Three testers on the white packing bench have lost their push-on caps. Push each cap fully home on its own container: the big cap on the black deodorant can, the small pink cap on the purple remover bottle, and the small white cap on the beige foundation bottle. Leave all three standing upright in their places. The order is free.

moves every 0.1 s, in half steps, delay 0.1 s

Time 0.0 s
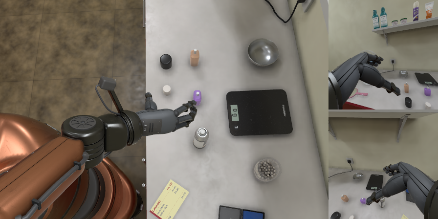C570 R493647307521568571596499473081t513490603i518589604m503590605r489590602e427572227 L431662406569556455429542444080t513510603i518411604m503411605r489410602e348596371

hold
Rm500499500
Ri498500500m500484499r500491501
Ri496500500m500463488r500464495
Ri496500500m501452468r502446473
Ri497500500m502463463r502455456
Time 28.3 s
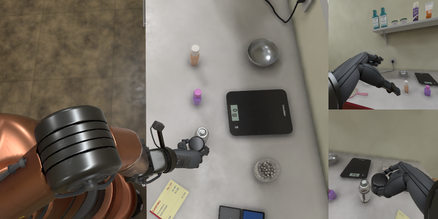C570 R509705294524578557592500461026t512514604i512569605m506538553r492536547e464596270 L431662405569556455429542444080t513510603i518411604m503411605r489410602e348596371

hold
hold
hold
hold
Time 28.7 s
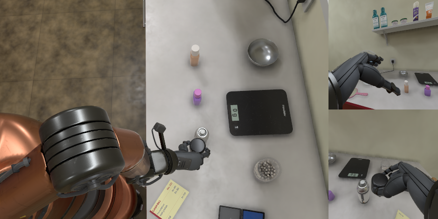C570 R509706294525578557592500460026t512514604i512569605m506538553r492536547e464596270 L432662406569556455429542444080t513510603i518411604m503411605r489410602e348596371

hold
R504498513
R508498527
R513498540
R516498545
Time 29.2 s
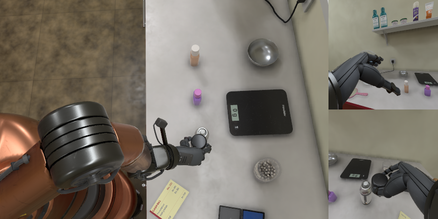C570 R510706297525578557592500460026t512514604i512569605m506538553r492536547e464597272 L431662406569556455429542444080t513510603i518411604m503411605r489410602e348596371

R516498543e487504531
R513500534e490506528
R507502523e495506518
R504504513e501508510
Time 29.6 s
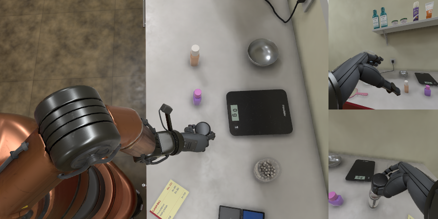C570 R514706306525578557592500460026t512515604i512569605m506538553r492536547e462598278 L431662406569556455429542444080t513510603i518411604m503411605r489410602e348596371

R502514506
R502522499
R502524499
R500524500
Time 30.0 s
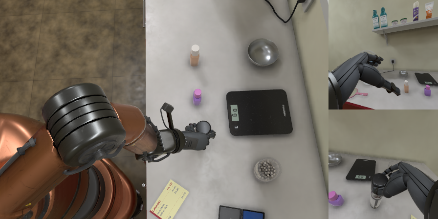C570 R514710307525579557592500460026t512515604i512569605m506538553r492536547e463600280 L431662406569556455429542444080t513510603i518411604m503411605r489410602e348596371

R498524501
R497522499
R499516498
R502510499
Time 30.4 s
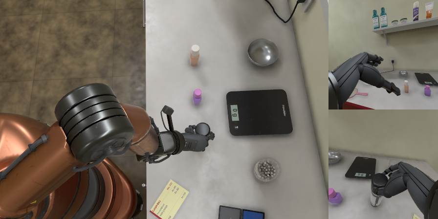C570 R514715307525578557592500460026t512515604i512569605m506538553r492536547e465605282 L432662406569556455429542444080t513510603i518411604m503411605r489410602e348596371

hold
hold
hold
hold
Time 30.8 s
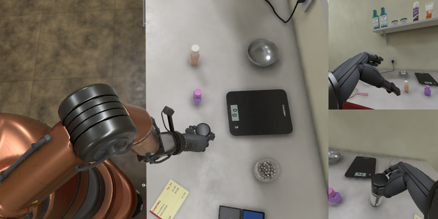C570 R514716308525578557592500460026t512515604i512569605m506538553r492536547e466606282 L432662406569556455429542444080t513510603i518411604m503411605r489410602e348596371

Rt501511498i502489499
Rt500504500i500496500
Rt500499500i500501500
Rt500497500i499503500
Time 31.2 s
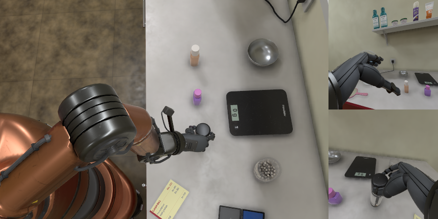C570 R514716308525578557592500460027t512514604i513569605m506538553r492536547e466606282 L432662406569556455429542444080t513510603i518411604m503411605r489410602e348596371

Rt500495500i500505500
Rt500492500i500505500m500499504r500499504
Rt501494500i501502500m500500505r500498505
Ri500499500m500500505r500498506
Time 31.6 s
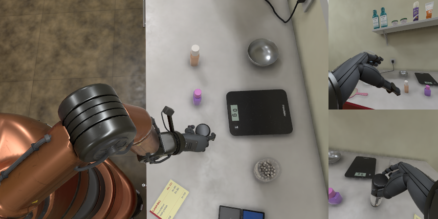C570 R514716308525578557592500460036t512508604i512575605m506537555r492535549e466606282 L432662406569556455429542444080t513510603i518411604m503411605r489410602e348596371

Ri500498500m500500505r500499505
R497496499m500499504
R497492499
R500480500m500500502
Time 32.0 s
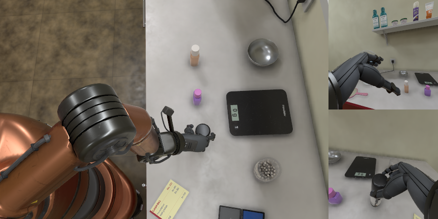C570 R514715307525578557592500460037t513505604i512573605m506536561r492534555e466606282 L432662406569556455429542444080t513510603i518411604m503411605r489410602e348596371

R498470501
R485472505
R470480511
R467492515
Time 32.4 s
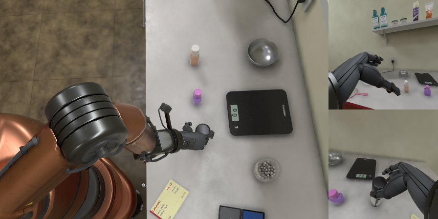C570 R512710308525578557592500460037t513505604i512573605m506537562r492534555e463602281 L432662406569556455429542444080t513510603i518411604m503411605r489410602e348596371

R470500511
R483508507
R494514502
R500514500
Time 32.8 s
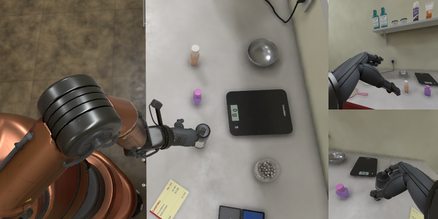C570 R507710311525578557592500460037t513505604i512573605m506537562r492534555e461601284 L431662406569556455429542444080t513510603i518411604m503411605r489410602e348596371

R499514498
R499512498
R497514499
R498516501
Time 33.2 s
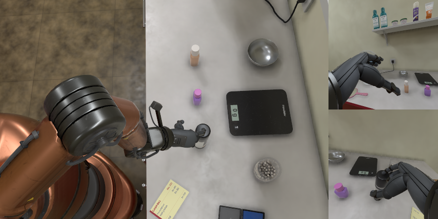C570 R507712310526578557592499460037t513505604i514573605m506537562r492534555e462603285 L431662406569556455429542444080t513510603i518411604m503411605r489410602e348596371

R500516500
hold
R498512501i497498500
R498500501
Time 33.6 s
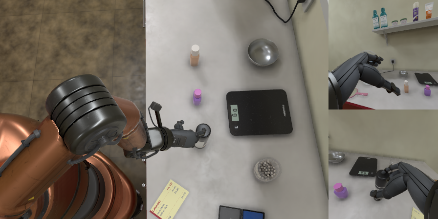C570 R507713310527578557592498460037t513505604i515574605m506537562r492534555e463604285 L431662406569556455429542444080t513510603i518411604m503411605r489410602e348596371

R500488500
R502480499i497498500
R500478500i499499500
R497486499i500501500
